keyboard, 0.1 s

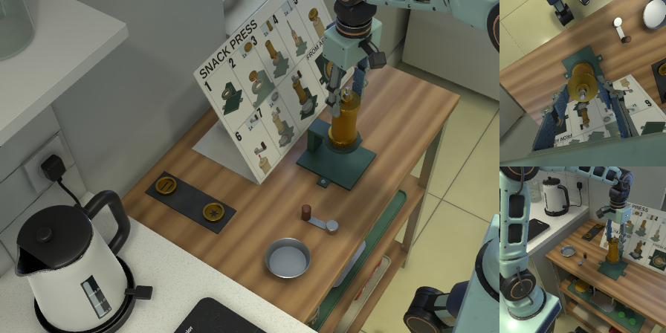R 148 968 917, 0 100 0, -74 0 -67, 57. Base. Camera 1176, -4 79 61, 100 5 0

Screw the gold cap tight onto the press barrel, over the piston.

> e12 x9
